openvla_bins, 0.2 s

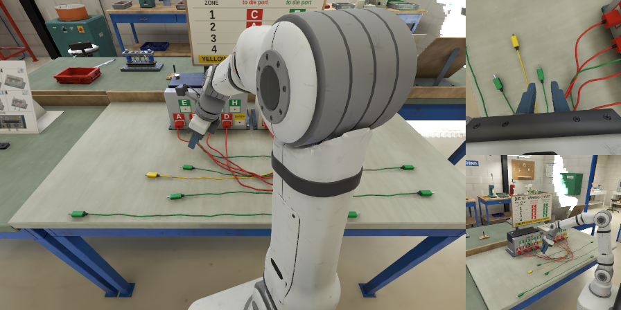R -122 -43 672, -40 59 70, 27 -65 71, 25. Base. Camera 550, 0 -74 -68

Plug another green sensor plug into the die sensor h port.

120 138 132 128 122 122 58 128 128 128
